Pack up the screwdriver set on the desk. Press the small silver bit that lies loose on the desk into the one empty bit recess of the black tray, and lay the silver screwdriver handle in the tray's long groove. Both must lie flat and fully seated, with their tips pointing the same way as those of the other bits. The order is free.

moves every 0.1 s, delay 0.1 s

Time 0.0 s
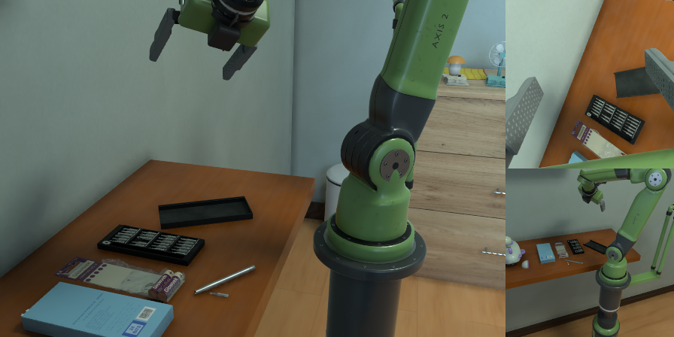C523 R476540441454566559589532533104

hold
R503505495497501499500
R507512488493503499500
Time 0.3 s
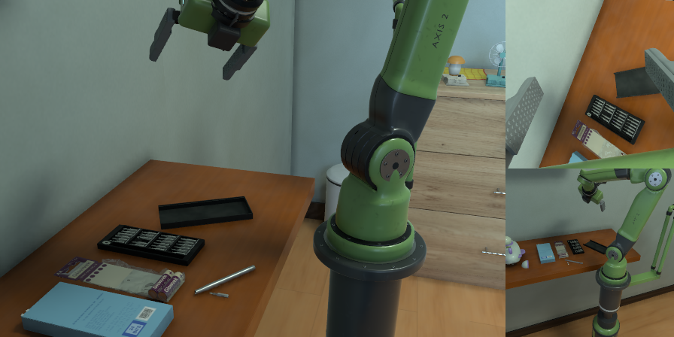C523 R476540441454567559589532533104

R511520480488506498500
R514527474483509496460
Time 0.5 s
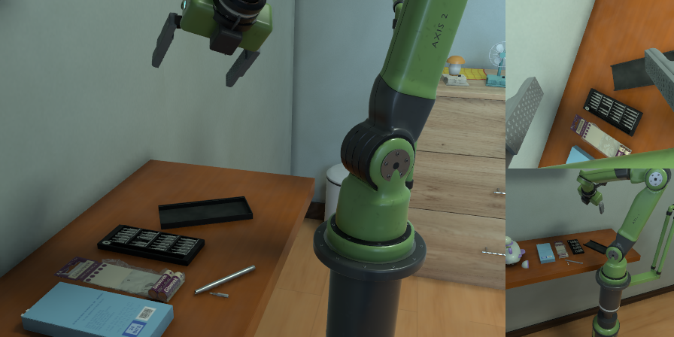C523 R478544437457572555590534526104

R516533470478513495460
R517537468475516495460
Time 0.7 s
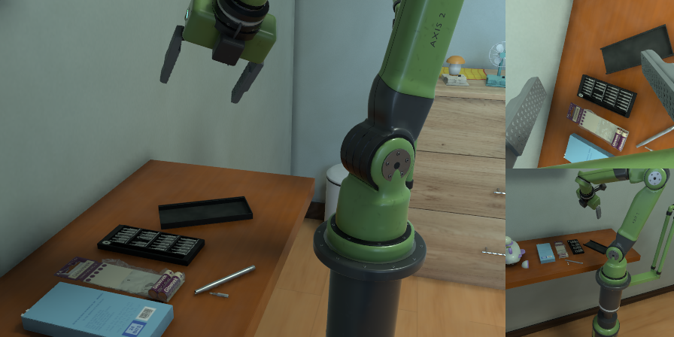C523 R481550431464581547593534514084

R518539468474521495460
R518542467473526495500
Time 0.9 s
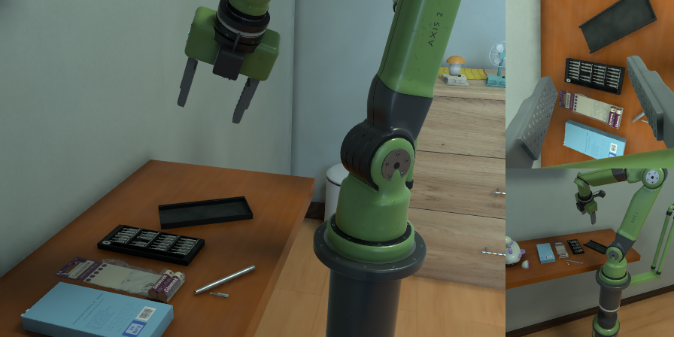C523 R484556426470587539595532500063

R518544469474530494500
R516544471476531494500
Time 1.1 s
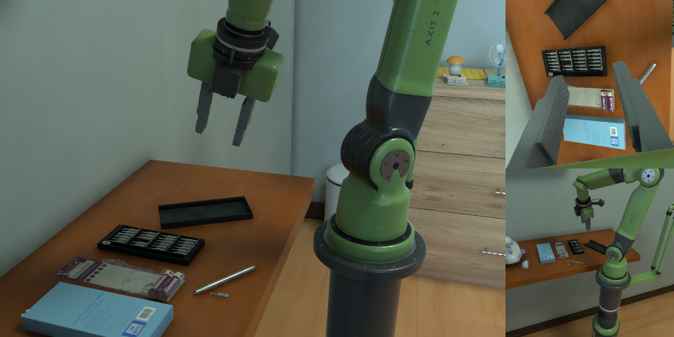C523 R487565419480594527593527476044

R514543475479530495500
R511541478483529496500
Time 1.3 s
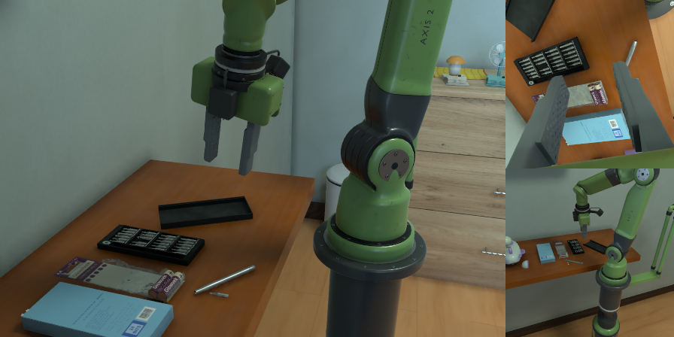C523 R490574414488598515586518453044

R509539482487526496500
R508538485490522496500
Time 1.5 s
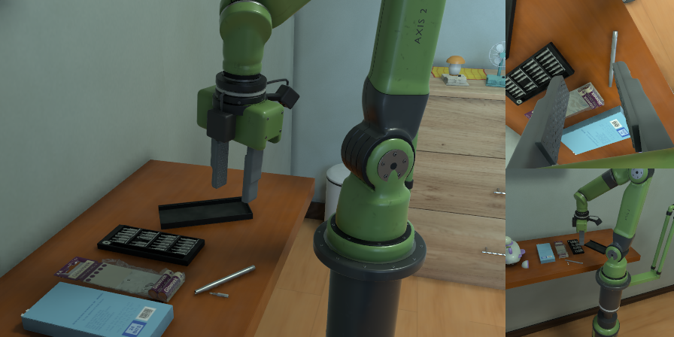C523 R492582409493600506575509435044

R506534489493517497500
R505528492495511498500
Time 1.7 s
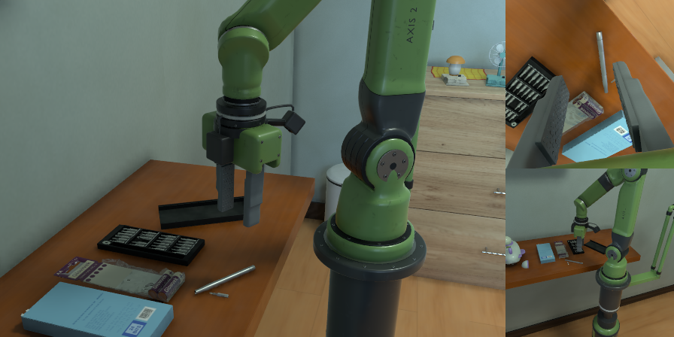C523 R494592406497600500563502423044

R503518495498506499500
R501508498499502500500
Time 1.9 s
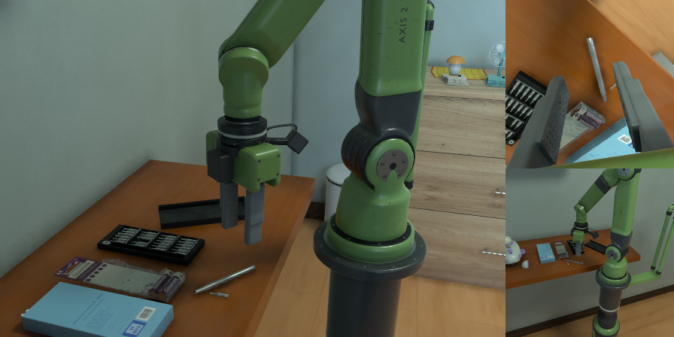C523 R495596405498600498559500419044

hold
hold
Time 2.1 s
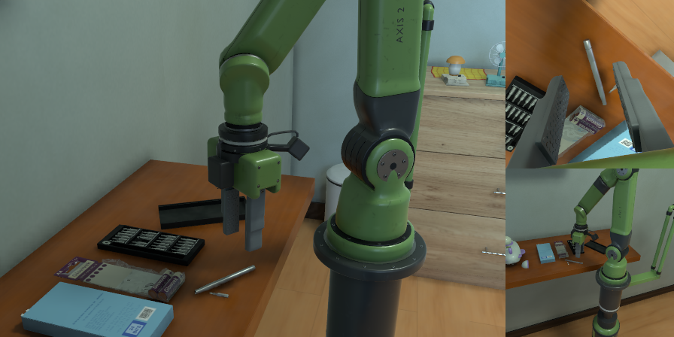C523 R495596405497600498559500419044

R500501500500500500474
R498508497
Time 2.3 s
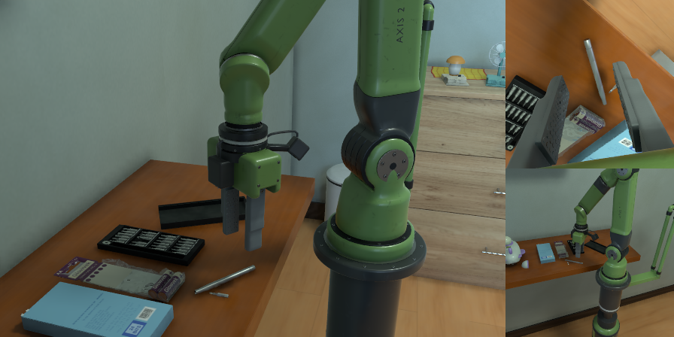C523 R495596405497600498559500419044

R495516495500499501500
R491522492
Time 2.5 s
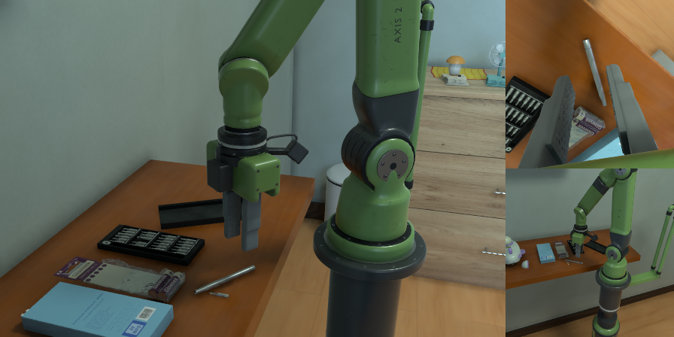C523 R494599404497600498559500420018

R489524491499499501500
R490522491
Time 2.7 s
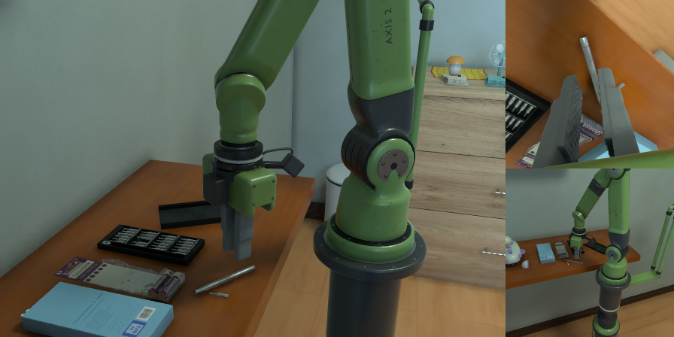C523 R492603402497600498560500420018

R492517493
R495509496
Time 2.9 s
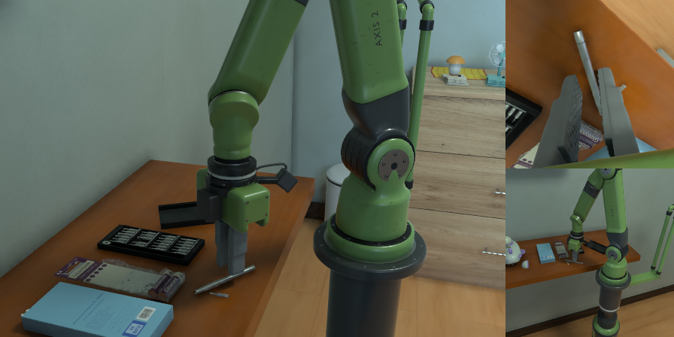C523 R490608401496600497560500420018

R498503498
hold
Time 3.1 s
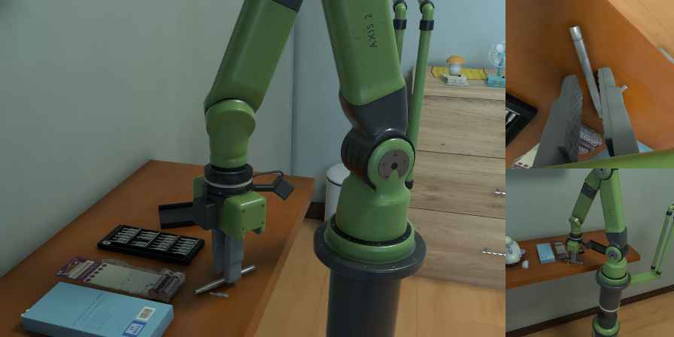C523 R489609400496600497560500420018

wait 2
R500501500
R499503499
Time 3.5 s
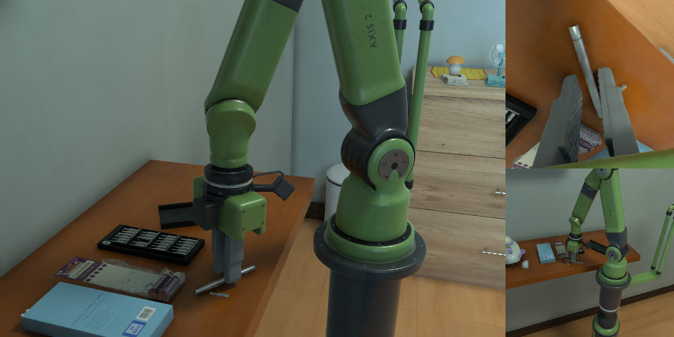C523 R490609400496600497560500420018

R498505499
R498505499
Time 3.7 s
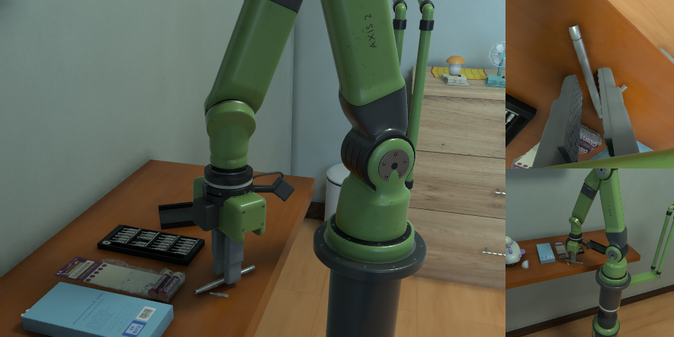C523 R489610400496600497560500420018

R499504500
R500503500
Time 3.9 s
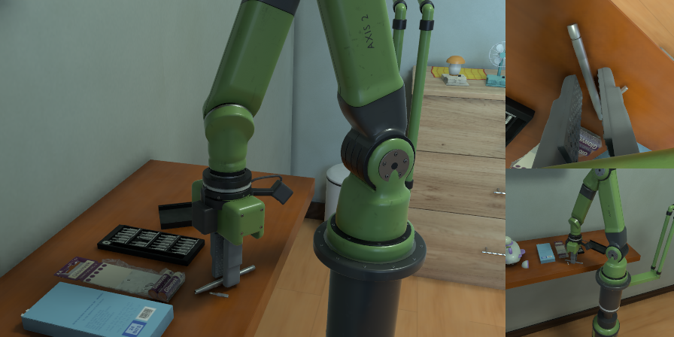C523 R489611400496600497560500420018

R500503500
hold
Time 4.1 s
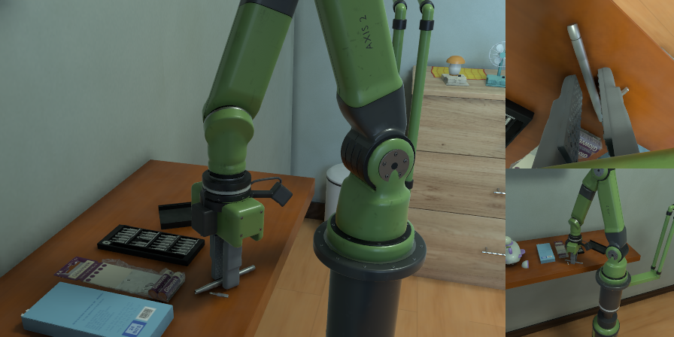C523 R489611400496600497560500420018

R500500500
hold
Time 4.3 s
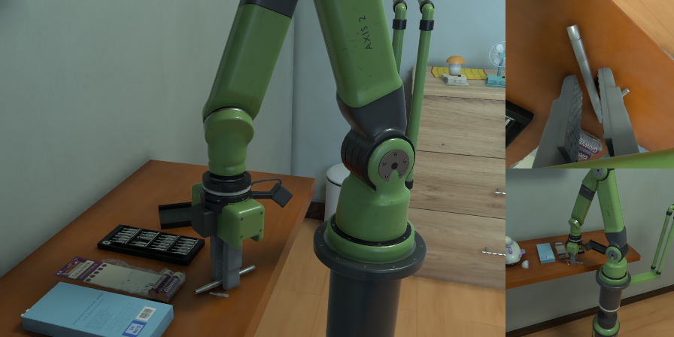C523 R489612400496600497560500420018

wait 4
R500500500500500500482
hold
hold
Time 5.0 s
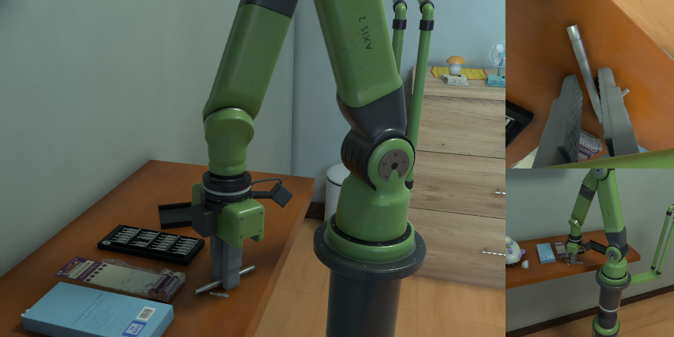C523 R489612400496600497560500420016

hold
hold
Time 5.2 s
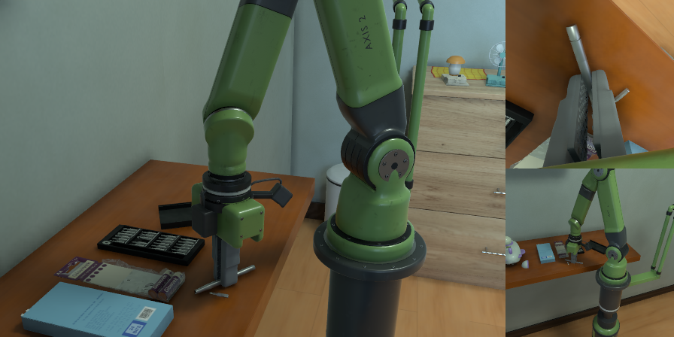C523 R489612400496600497560500420007

hold
hold
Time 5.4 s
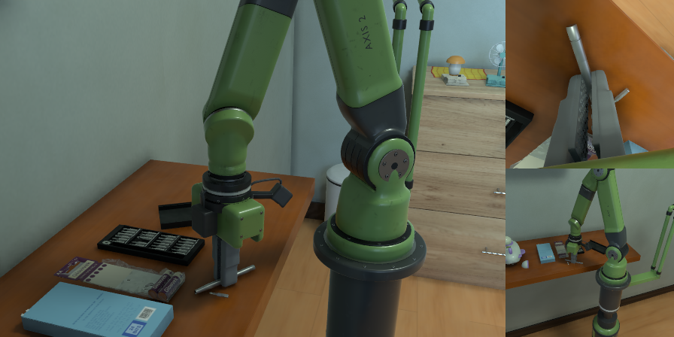C523 R489612400496600497560500420007

hold
R497491501500502501500
R493482503500505501500
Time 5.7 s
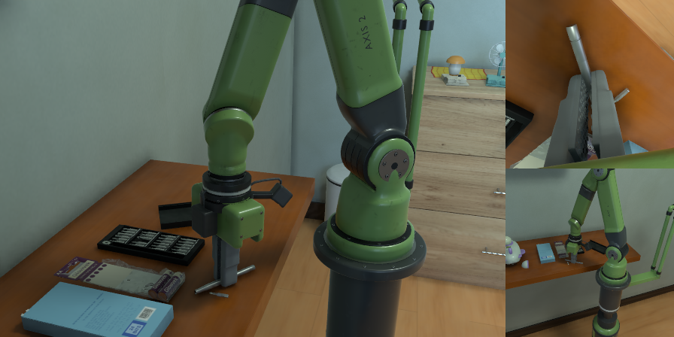C523 R489611400496600497559500420007

R488480506500510501500
R485484509500515501500
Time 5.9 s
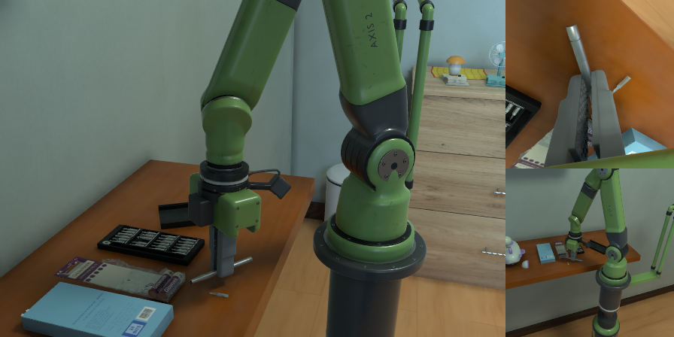C523 R487607400495600497556500417007

R483488510499518502500
R483491509500519503500
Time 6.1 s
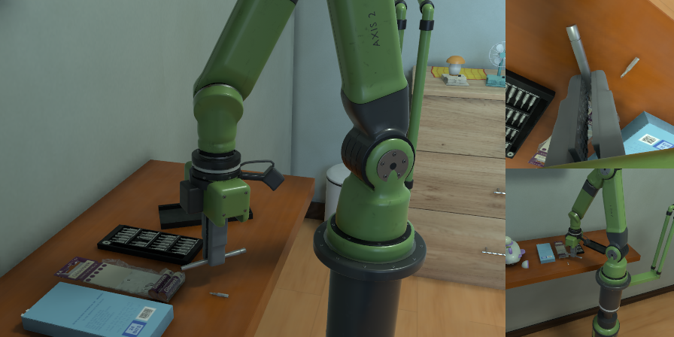C523 R483603403493600497544500410007

R483493509500519502500
R483495509500518502500
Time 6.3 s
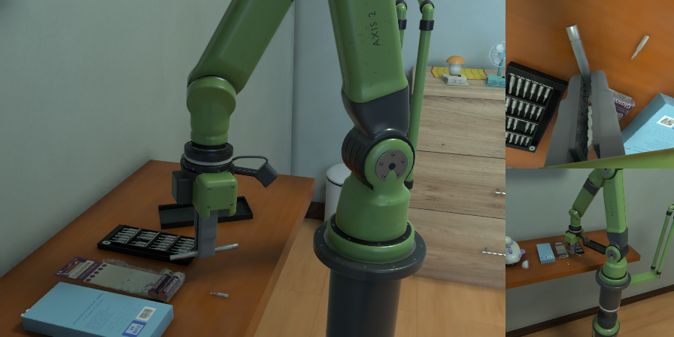C523 R481602404492600498534501406007

R483496509500518502500
R484497509500519502500
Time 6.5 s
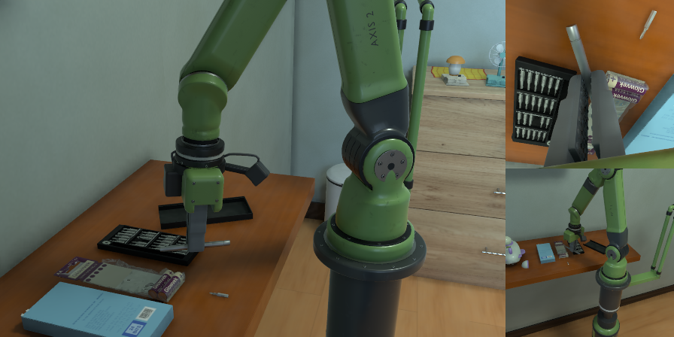C523 R477601406490600499522501402007

R483498510500519502500
R483499510500519503500
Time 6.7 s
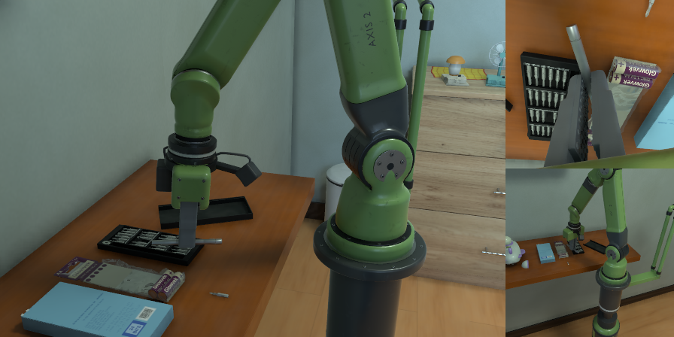C523 R473601409489599501505501400007

R482500510500518503500
R482500510500518502500
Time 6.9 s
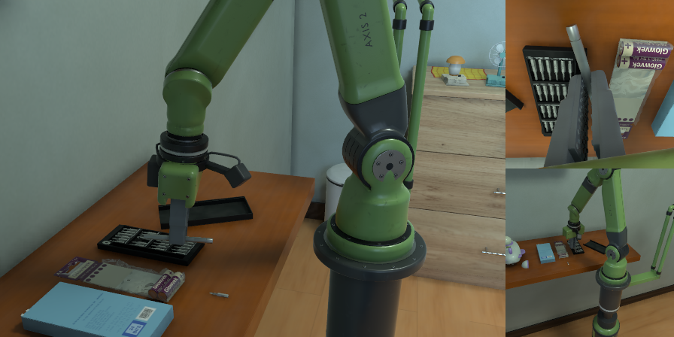C523 R470601411487599502492501400007

R479502512499518502500
R479504512500517502500
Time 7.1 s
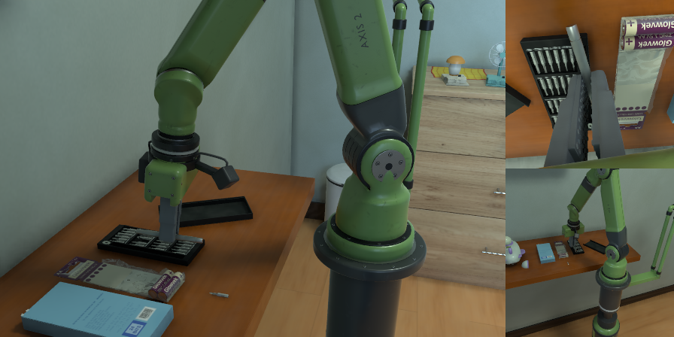C523 R466601413486599503480501402007

R481508511500512502500
R486510508500506501500
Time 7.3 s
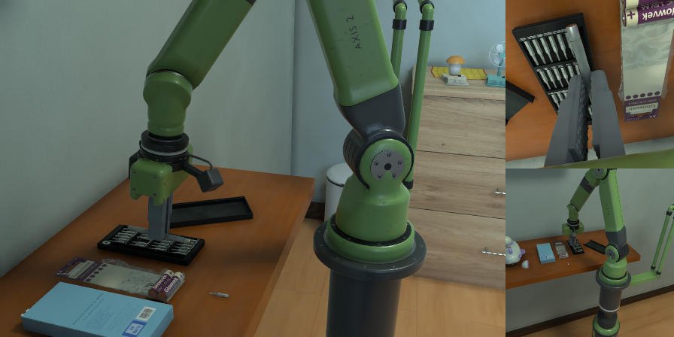C523 R461602415486599505470500404007

R493507505
R497503502
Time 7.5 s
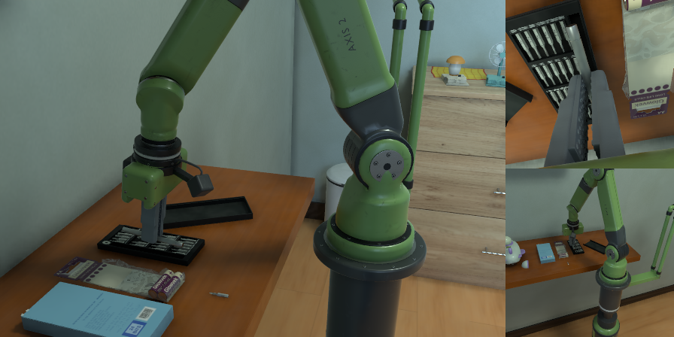C523 R460604416485599505469500405007

hold
hold
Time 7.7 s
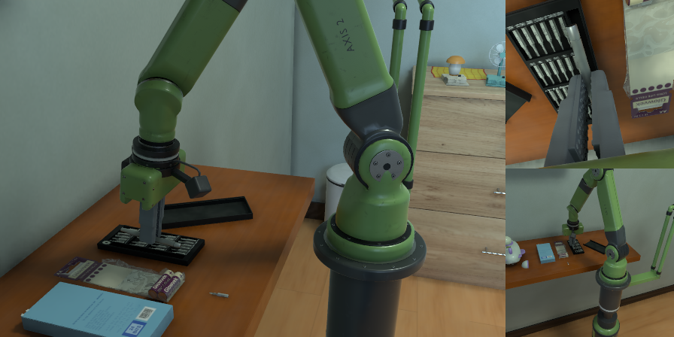C523 R459604417485599505469500405007

hold
R498503500
R496506500
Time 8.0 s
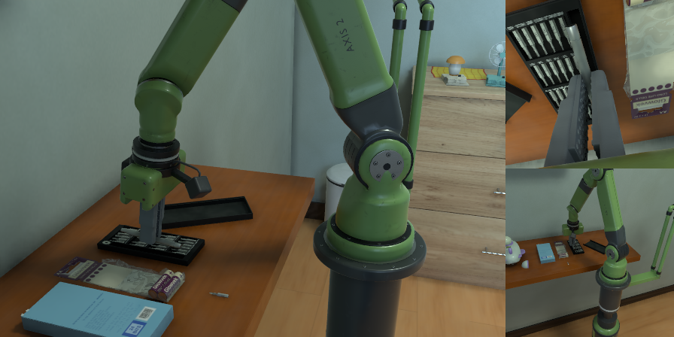C523 R459605417485599505469500405007

R496508500
R497508500
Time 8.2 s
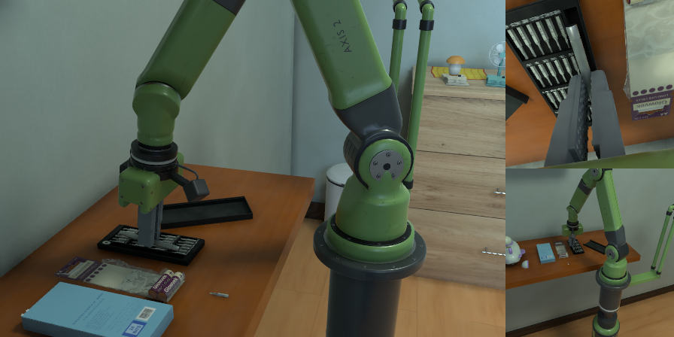C523 R459606417485599505469500405007

R498507500
R499505501500500500510
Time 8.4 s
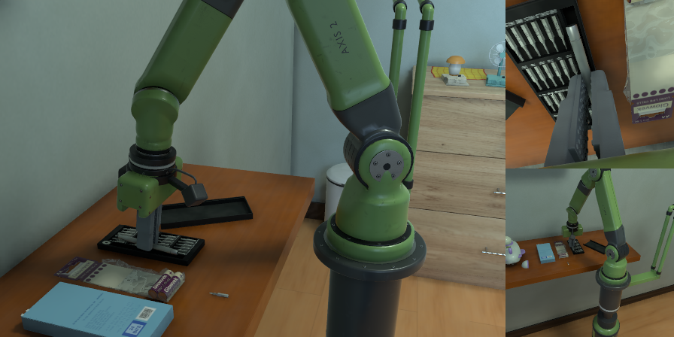C523 R458608417485599505469500405007

R499503501500500500506
R500501500
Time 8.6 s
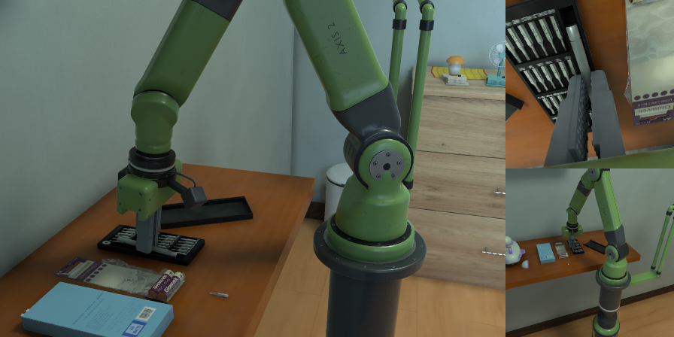C523 R458608417485599505469500405010

hold
hold
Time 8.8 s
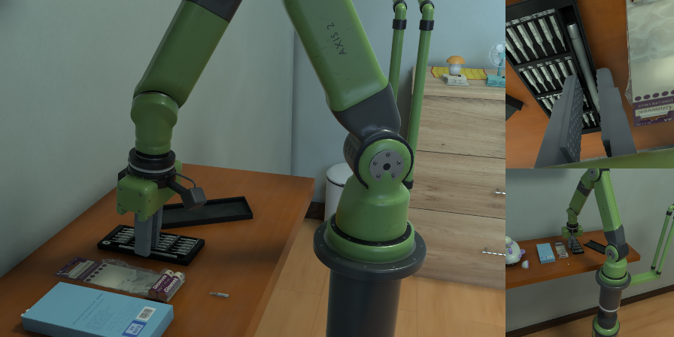C523 R458609417485599505469500405013

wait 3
R505492496
R512484490500499501497
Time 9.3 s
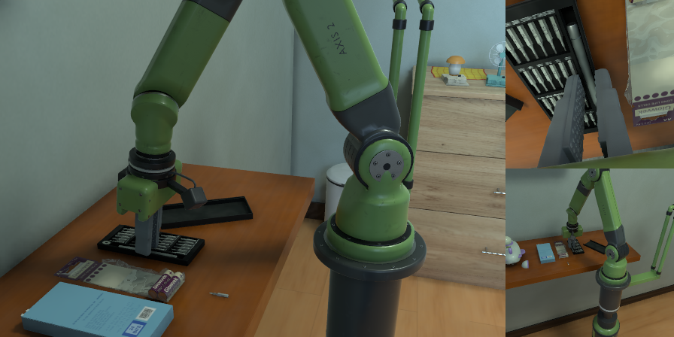C523 R458609417485599505469500405013

R523481480500498502500
R532485472501498502500
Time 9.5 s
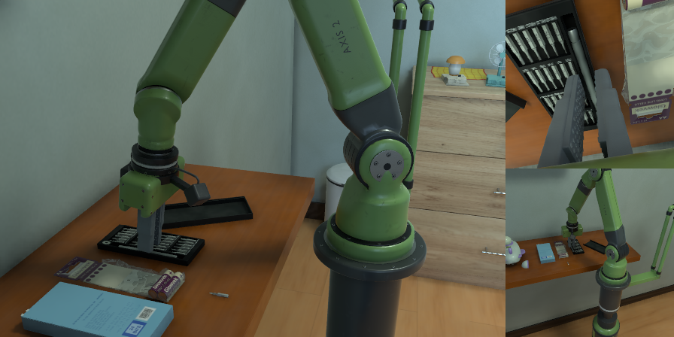C523 R461604414484599505470500405012

R538492467501497502500
R542499464501496502500
